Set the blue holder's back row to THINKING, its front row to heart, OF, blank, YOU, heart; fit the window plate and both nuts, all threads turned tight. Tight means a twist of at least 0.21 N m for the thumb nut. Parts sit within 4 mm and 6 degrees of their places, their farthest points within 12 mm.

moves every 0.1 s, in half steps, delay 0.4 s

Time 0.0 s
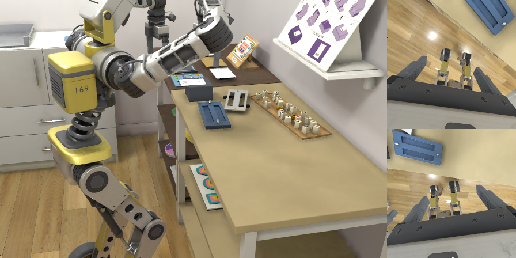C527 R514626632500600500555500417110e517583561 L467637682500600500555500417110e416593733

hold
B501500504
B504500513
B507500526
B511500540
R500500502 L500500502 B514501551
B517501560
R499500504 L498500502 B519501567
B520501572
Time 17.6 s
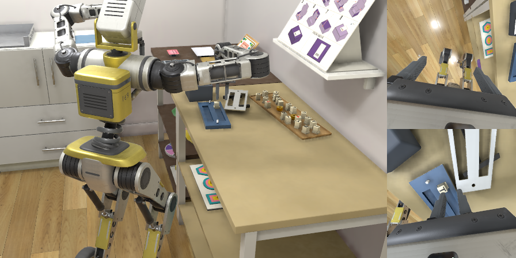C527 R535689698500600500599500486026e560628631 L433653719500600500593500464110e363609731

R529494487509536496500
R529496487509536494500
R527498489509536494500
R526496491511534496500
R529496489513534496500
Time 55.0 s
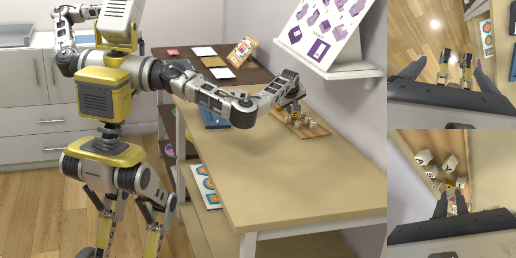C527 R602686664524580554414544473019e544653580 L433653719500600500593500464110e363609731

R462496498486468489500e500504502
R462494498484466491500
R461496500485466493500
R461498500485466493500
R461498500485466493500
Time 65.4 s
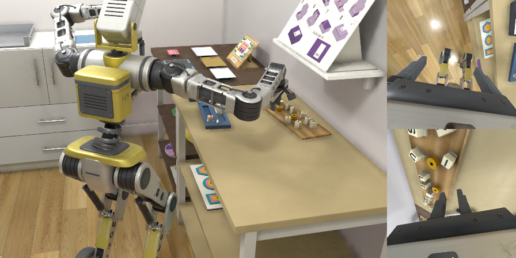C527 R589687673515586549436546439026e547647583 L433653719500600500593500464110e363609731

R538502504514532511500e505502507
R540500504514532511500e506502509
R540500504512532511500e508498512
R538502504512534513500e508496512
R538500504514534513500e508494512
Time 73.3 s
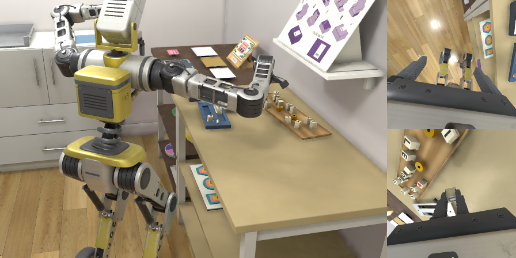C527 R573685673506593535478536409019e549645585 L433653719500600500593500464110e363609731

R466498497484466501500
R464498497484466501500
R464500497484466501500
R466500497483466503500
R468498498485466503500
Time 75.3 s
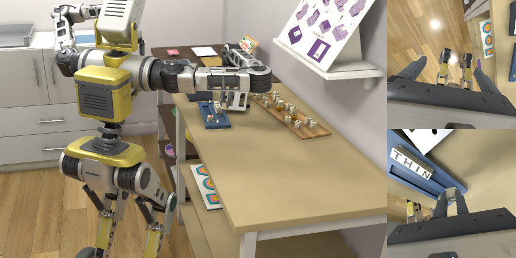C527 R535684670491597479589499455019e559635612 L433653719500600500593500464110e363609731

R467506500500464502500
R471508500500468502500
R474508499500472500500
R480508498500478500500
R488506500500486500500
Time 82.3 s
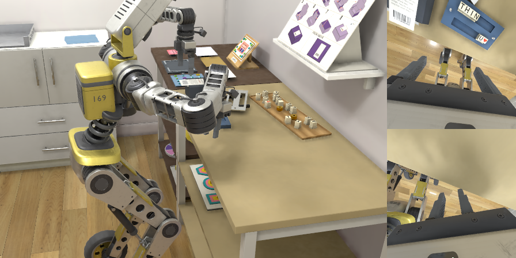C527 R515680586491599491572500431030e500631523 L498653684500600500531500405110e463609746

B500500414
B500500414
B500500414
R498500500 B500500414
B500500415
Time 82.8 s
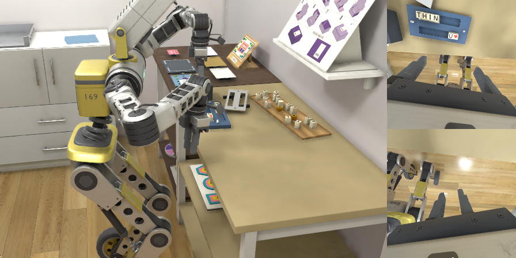C527 R498680564488599494549500413030e469631508 L510653662500600500502500400110e491609734

R500500500 B500500416
B500500417
B500500418
B500500420
B500500422
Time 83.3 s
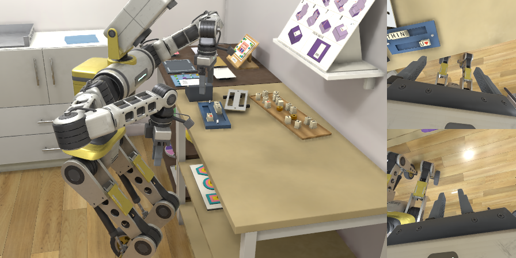C527 R471680545487599498518500402030e426631502 L515653635500600500470500405110e520609709

B500500424
B500500427
B500500429
B500500432
B500500435
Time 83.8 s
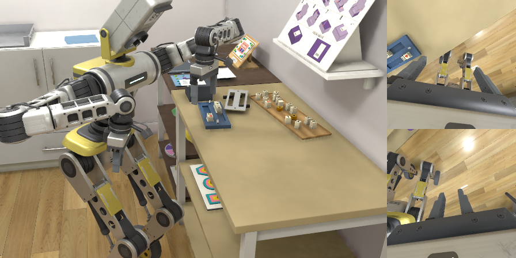C527 R443680537487599502488500401030e386631510 L511653609500600500442500418110e539609677

B500500438
B500500441
B500500445
B500500449
B500500453
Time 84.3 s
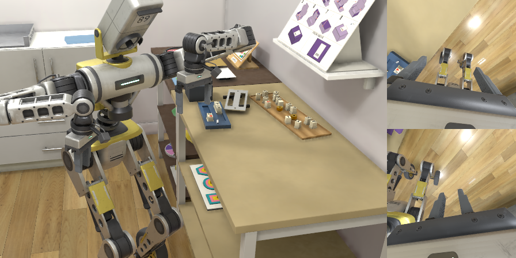C527 R417680537488599505462500407030e355631526 L502653588500600500423500436110e547609647

B500500456
L502500500 B500500460
R502500500 B500500465
B500500470
B500500474
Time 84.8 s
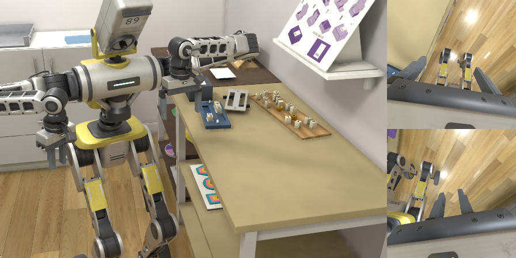C527 R398680541489599508445500417030e334631543 L492653575500600500412500453110e547609622

B500500478
B500500482
R500500498 L502500502 B500500487
B500500492
L500500500
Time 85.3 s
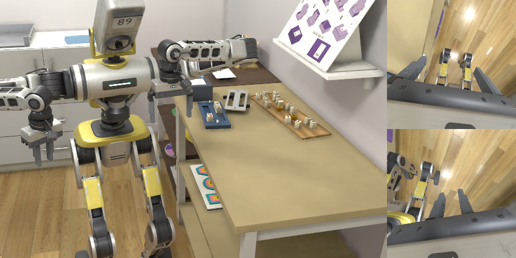C527 R388680545490599509435500424030e324631556 L484653568500600500407500464110e545609607

B495500500
B484500500
B471500500
R499498504 B459500500
B450500500
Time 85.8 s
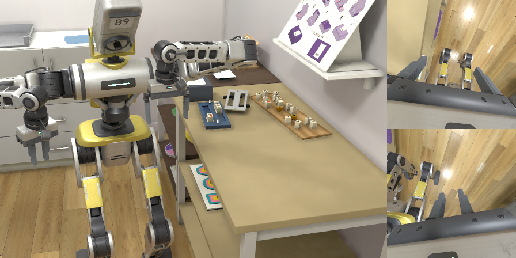C527 R385680547490599509432500426030e321631561 L482653566500600500406500467110e544609603

B443500500
B438500500
B436500499
B437500499
B440500500
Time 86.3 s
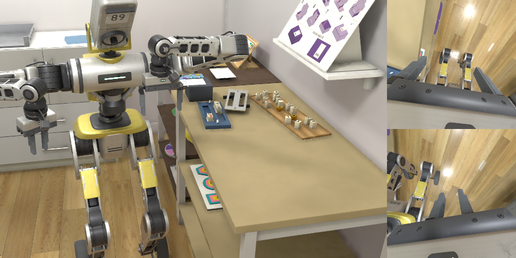C527 R378680566490599509432500426030e315631576 L476653585500600500406500467110e538609619

B446500500
B454500500
B464500500
B475500500
B488500500
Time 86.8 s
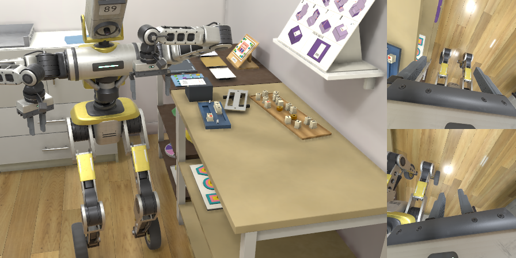C527 R367680598491599509432500426030e304631609 L464653617500600500406500467110e527609651

B497500506
B501500521
L502500500 B501500539
R502500500 B500500552
B499500557
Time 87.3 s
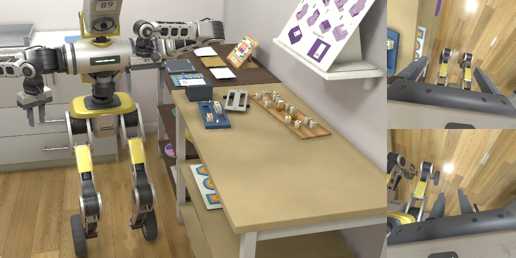C527 R362680612491599509432500426030e298631626 L459653631500600500406500467110e521609668

B499500552
B500500540
B500500522
hold
R498500500 L498500500
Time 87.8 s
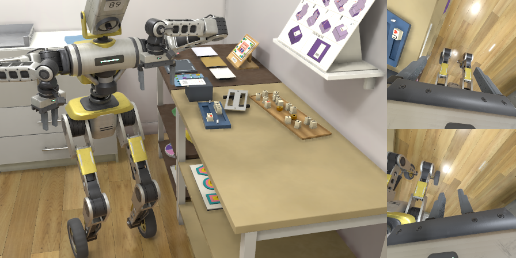C527 R378680605489599507446500416030e310631610 L470653641500600500412500452110e524609685

hold
hold
hold
hold
L500500498498500500500
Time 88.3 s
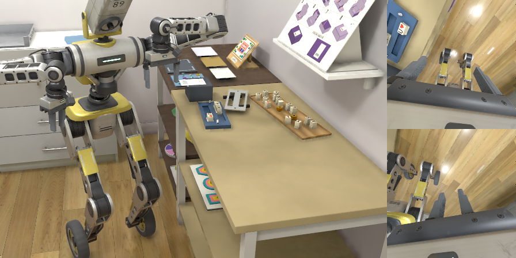C527 R383680604489599507450500413030e317631603 L473653644500600500415500447110e525609694

L502502492496502501500
L504502482492504500500
L505502475485506501500e503500507
L507502467482508500500e504498511
L510500459476510499500e504502511
L512498449472514498500e505504513
L516494442468518498500e507504516
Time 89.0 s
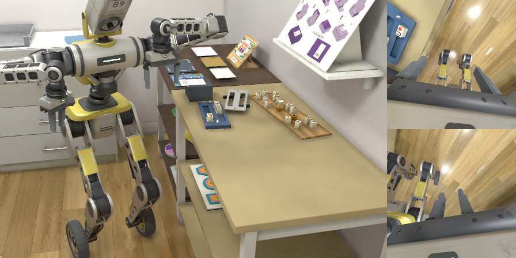C527 R383680604489599507450500413030e317631603 L474653642500600497415498448110e525610694

L519488436462520494500e507506516
L522484433459522492500e509506518
L522478429456526487500e508506520
L525466427451530482500e508508522
L526456430448534475500e509510524
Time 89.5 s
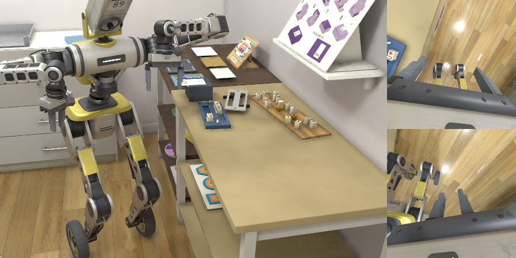C527 R383680604489599507450500413030e317631603 L477653630499596473409488460110e527610697

L528448434445536469500e509508526
L524442440444538462500e509510526
L519434447444540456500e509512526
L513428458441542447500e508512530
L506426473441544439500e508512532
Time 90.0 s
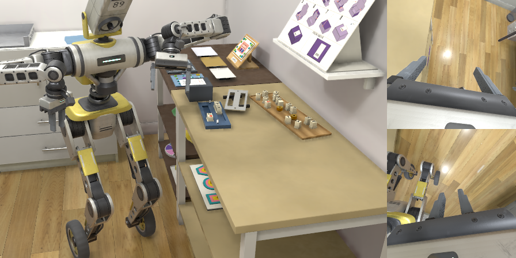C527 R383680604489599507450500413030e317631603 L483645611499576436401491491110e529612702

L495428487440546433500e507512534
L485434501441546427500e507514534
L474444517442544421500e507518534
L465458532442544415500e505518534
L460474545441544409500
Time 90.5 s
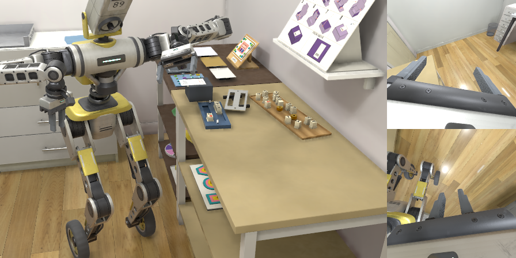C527 R383680604489599507450500413030e317631603 L488627598492534406411541522110e531615710

L465488554438542402500
L476500558435538397500
L496510558435530395500
L516520554435524397500
L529528551437518400500
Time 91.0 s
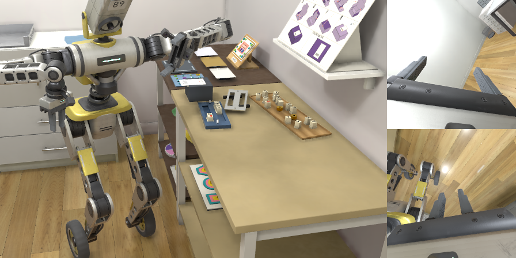C527 R383680604489599507450500413030e317631603 L480614604462499408478597508110e533619720

L544538546440516400500
L552548545446514402500
L562560545453514401500
L570570547460516402500
L576576550468518404500
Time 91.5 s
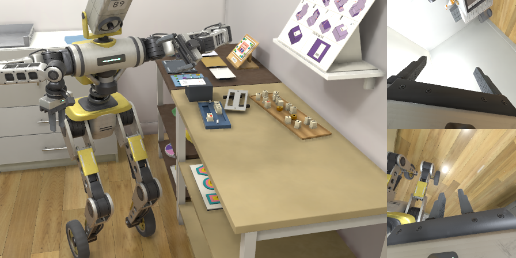C527 R383680604489599507450500413030e317631603 L481618619436500423561561450110e533628731

L583582553476520407500
L590582561483522411500
L594582568493524415500
L597580575500526420500
L596574580507526426500
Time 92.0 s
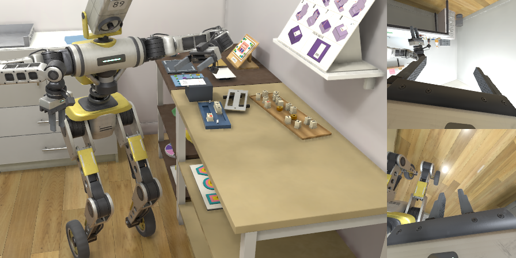C527 R383680604489599507450500413030e317631603 L498635632438530428566469431110e531634743

L592566588513526433500
L589560595518528440500
L584554599523528447500
L576544601526524454500
L567536601528522463500
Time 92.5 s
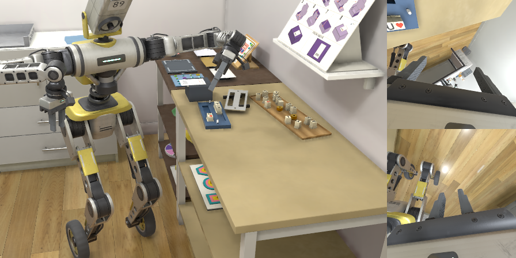C527 R383680604489599507450500413030e317631603 L524656652460567437508434425110e526638753

L559528602529522469500
L550522596529522475500
L541516590528518481500e486494520
L534510584526516485500
L527506577523514488500
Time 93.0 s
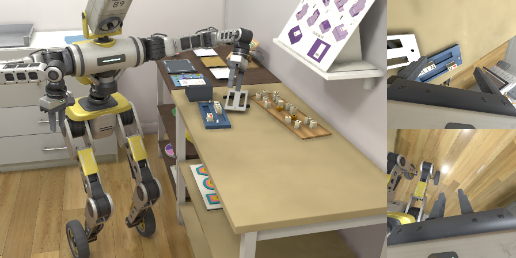C527 R383680604489599507450500413030e317631603 L546670679485591461462458417110e521640761

L522504566520510492500
L515502556518508493500
L511500547515508495500
L507500534513506498500
L506500522508504500500
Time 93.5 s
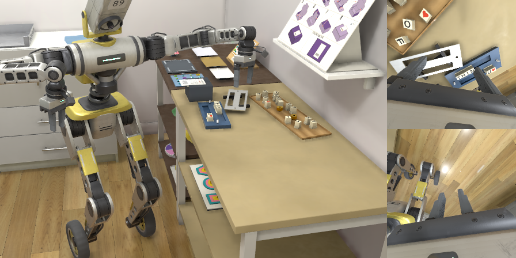C527 R383680604489599507450500413030e317631603 L557674704497599487443487419110e517639766

L502500511
hold
L500500500
hold
hold
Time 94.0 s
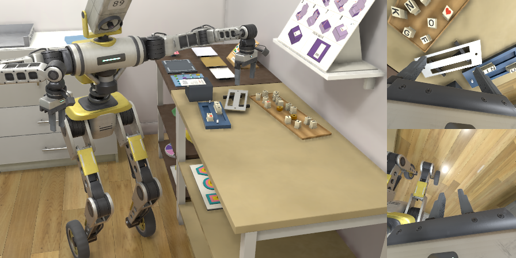C527 R383680604489599507450500413030e317631603 L560674715500600499438499422110e515639768

L502498500500494500460
L504498503500486500460
L504500503500478500460
L505500503500474500460
L507500504500468500461
L507500504502464500500
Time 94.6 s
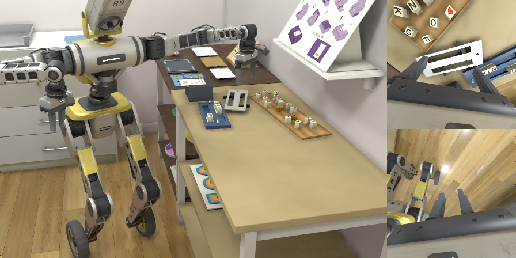C527 R383680604489599507450500413030e317631603 L560674716500600500440500420090e515639768

L507502504502462500500
L509502504500462500500
L509502504500462500500
L508502502500462500500
L508504502500462498500
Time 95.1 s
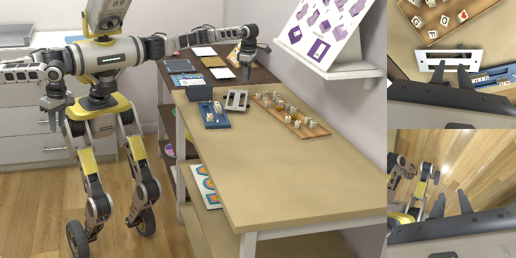C527 R383680604489599507450500413030e317631603 L562674717499600500465500406029e515638768

L509504504500462498500
L509504506500462500500e502506498
L507502504500462500500
L507502504500462500500
L507502504500462500500
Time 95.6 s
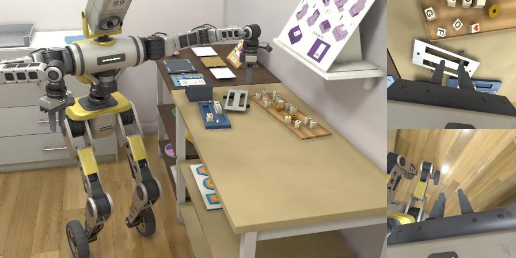C527 R383680604489599507450500413030e317631603 L564675718500600500501500400029e516638768

L507504504500464500500
L509504504500464500500
L509504504500462500500
L507504504500462500500
L507504504500462500500
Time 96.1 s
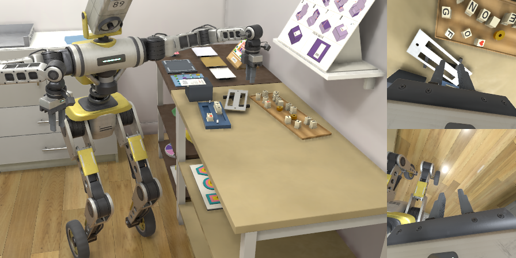C527 R383680604489599507450500413030e317631603 L567676719500600500537500407029e516638767

L509504504500462500500
L509504504500462500500
L507504504500462500500
L507504504500462500500e504504499
L507506504500464500500e502506500
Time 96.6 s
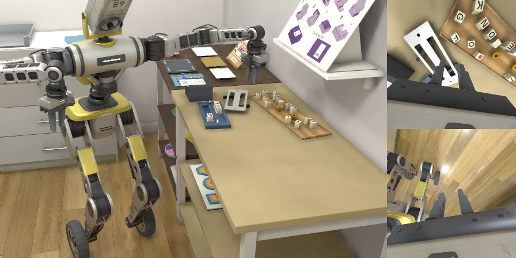C527 R383680604489599507450500413030e317631603 L569677720499600500567501426029e516638767

L509506504500464500500e502504498
L509504506500462500500
L507504504500462500500
L507504504500462500500
L509504504500462500500
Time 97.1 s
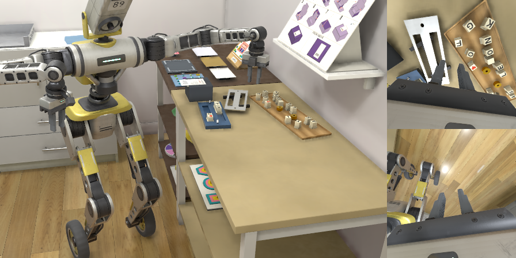C527 R383680604489599507450500413030e317631603 L571678721499600500589501455029e517638766

L509504504500462500500
L509504504500462500500
L507504505500462500500
L507506505500462500500
L507506505500462500500
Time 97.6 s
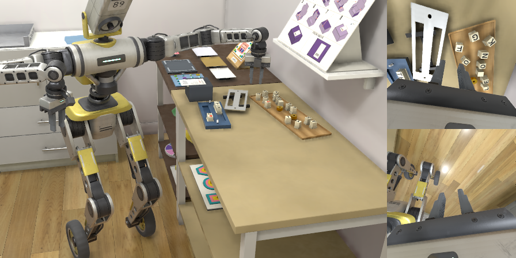C527 R383680604489599507450500413030e317631603 L574679722499600499600501493029e518638765

L509504504502464500500
L510504502502464498500
L507504504500462498500
L507504504500462500500
L509504504500462500500
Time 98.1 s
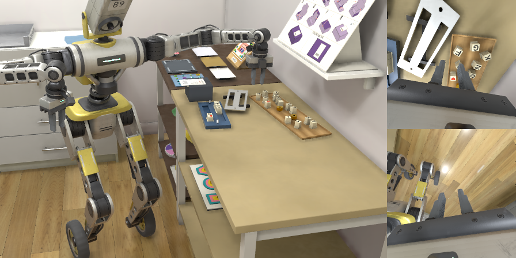C527 R383680604489599507450500413030e317631603 L576681723499600499597501526029e518638765

L509506504500462500500
L507504505500462500500e504508499
L507504504500462500500
L507504504500462500500
L509504504500462500500
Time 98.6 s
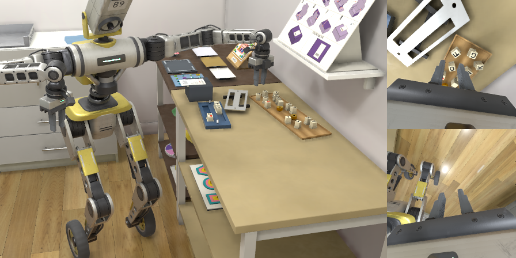C527 R383680604489599507450500413030e317631603 L578682724500600500581501558029e519638764

L509504504500464500500
L507504504500464500500
L507504504500462500500
L509504504500462500500
L509504504500462500500
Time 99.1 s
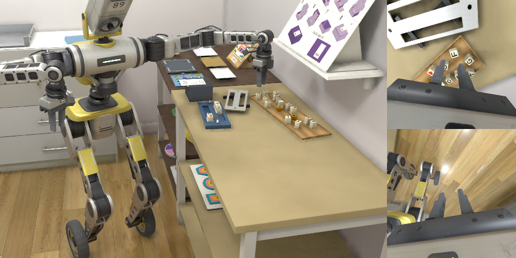C527 R383680604489599507450500413030e317632603 L580683725499600499555501583029e519638763

L507502504500462500500
L507502504500462500500
L509504506500462500500
L509504506500462500500
L507504504500462500500
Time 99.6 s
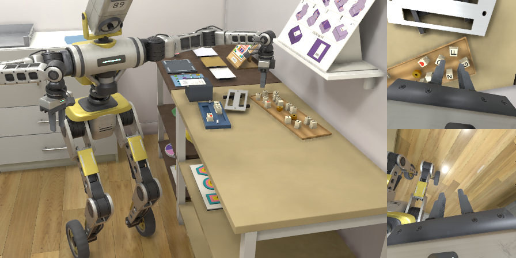C527 R383680604489599507450500413030e317632603 L583684727499600499522501598029e520638762

L507504504502462500500
L507504504502464498500
L509502504500464498500
L509502504500462500500
L507504504500462500500
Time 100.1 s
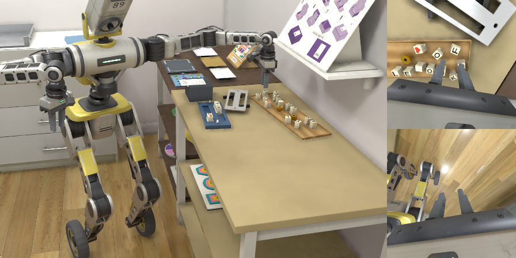C527 R383680604489599507450500413030e317632603 L585685728500600499486501599029e521638761

L507504504500462500500
L509502506500462500500
L509502504500462500500
L507502504500462500500
L507504504500462500500
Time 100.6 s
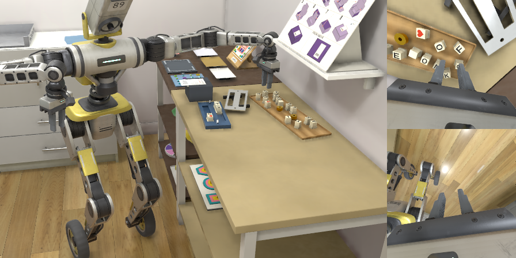C527 R383680604489599507450500413030e317632603 L587686729500600500452500588029e522638760

L509504504500462500500
L509504504500462500500
L507502504500464500500
L507502504500464500500
L509502504500462500500
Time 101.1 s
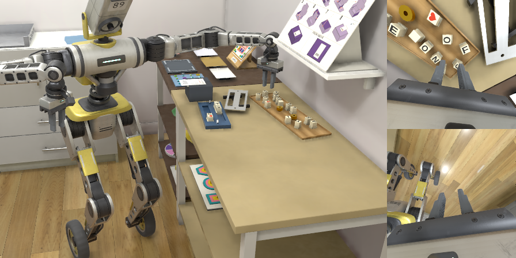C527 R383680604489599507450500413030e317632603 L589687730500600500424500565029e523638758

L509502504500464500500
L505502503500478500500
hold
L500500500
hold
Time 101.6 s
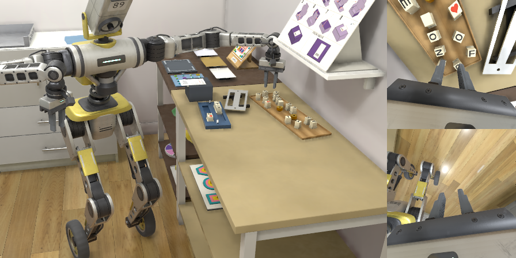C527 R383680604489599507450500413030e317632603 L592687731500600500406500534029e524638756

L500500500500498500500
L504500501500484500500
L507502504500470500500
L507504504500464500500
L507504504500462500500
L509502504500462500500
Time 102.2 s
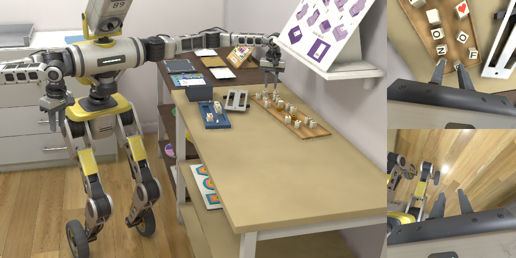C527 R383680604489599507450500413030e317632603 L592688731500600500403500526029e524638756

L509502504502462500500
L507502504502462500500
L507502504500462498500
L509504504500462498500
L510504502500462500500
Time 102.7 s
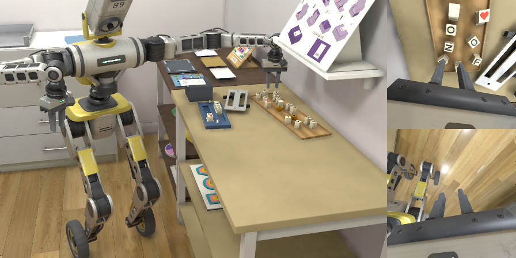C527 R383680604489599507450500413030e317632603 L595688732500600500400500491029e526639754

L510504502500462500500
L507504504500462500500
L507504504500462500500
L507504504500464500500
L507506504500468500500
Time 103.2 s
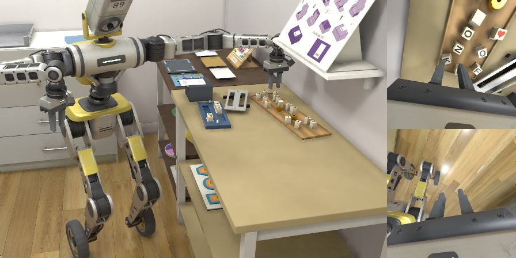C527 R383680604489599507450500413030e317632603 L597689733500600500410500456029e527639751

L507506504500472500500
L506506501500480500500
L504504501500486500500
L502504500500490500500
L500504500500494500500
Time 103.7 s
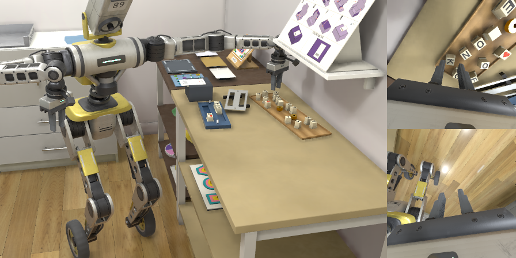C527 R383680604489599507450500413030e317632603 L599690734500600500430500429029e528640749

L500502500
hold
hold
hold
L498506500500504500500
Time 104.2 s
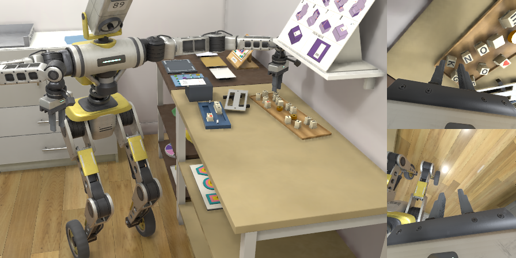C527 R383680604489599507450500413030e317632603 L600692734500600500438500422029e529640747

L498512502500508500500
L497522504
L498528502
L500524500
L500514500
L500506500
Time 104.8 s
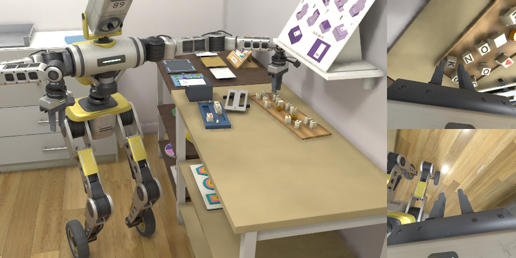C527 R383680604489599507450500413030e317632603 L600693735500600500435500424029e529640748

L500502500
hold
hold
L500500500500500500480
hold
